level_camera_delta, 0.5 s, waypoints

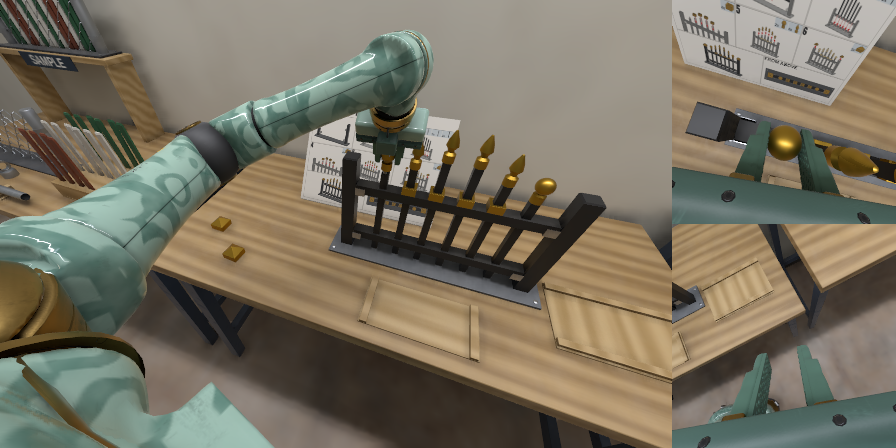R 548 157 -108, 29 86 41, 82 0 -58, 28. L 105 271 478, 14 87 48, 96 0 -28, 29. Base. Head 35 44. Camera 551, 0 69 72, 100 0 0

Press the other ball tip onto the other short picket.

R500500500 L500517500500500500471 B500500500
